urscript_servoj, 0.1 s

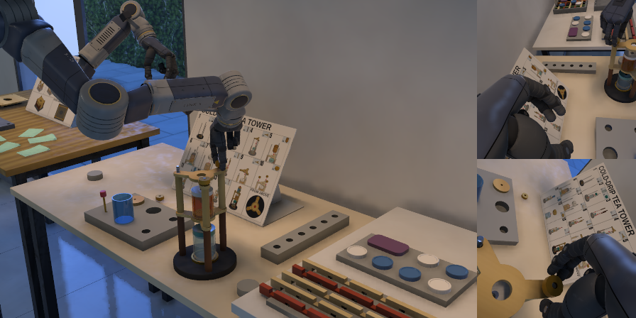R joints 49 60 -77 62 93 -76 -77, 530 -232 266, 0 0 -100, 14 99 0, 31, tips 15 24 124, 24 70 126, 7 70 126, -10 40 64, -21 39 59. L joints 26 33 -14 98 54 -107 -13, 463 158 396, -24 -35 -91, -82 58 0, 32, tips 15 -24 124, 24 -70 125, 6 -70 125, -10 -40 66, -21 -39 60. Torso joints 735. Base. Camera 131 -1524 772, 31 89 -35, 94 -33 -2
servoj([0.8566, 1.0458, -1.3371, 1.0860, 1.6302, -1.3322, -1.3471]) # right
rq_move(173) # right
set_thumb([0.015, 0.024, 0.124]) # right
set_index([0.024, 0.070, 0.126]) # right
set_middle([0.007, 0.070, 0.126]) # right
set_ring([-0.010, 0.040, 0.064]) # right
set_little([-0.021, 0.039, 0.059]) # right
servoj([0.4579, 0.5687, -0.2436, 1.7115, 0.9339, -1.8744, -0.2250]) # left
rq_move(171) # left
set_thumb([0.015, -0.024, 0.124]) # left
set_index([0.024, -0.070, 0.125]) # left
set_middle([0.006, -0.070, 0.125]) # left
set_ring([-0.010, -0.040, 0.066]) # left
set_little([-0.021, -0.039, 0.060]) # left
set_torso([0.735])
set_base([0.000, 0.000, 0.0000])

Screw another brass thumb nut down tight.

servoj([0.6586, 1.1436, -1.3360, 0.8088, 1.7368, -1.5729, -1.7997]) # right
set_index([0.024, 0.070, 0.125]) # right
set_ring([-0.010, 0.040, 0.065]) # right
servoj([0.4587, 0.5677, -0.2432, 1.7117, 0.9344, -1.8749, -0.2260]) # left
rq_move(170) # left
set_index([0.024, -0.071, 0.125]) # left
set_ring([-0.010, -0.040, 0.065]) # left
set_base([0.000, 0.000, 0.0002])
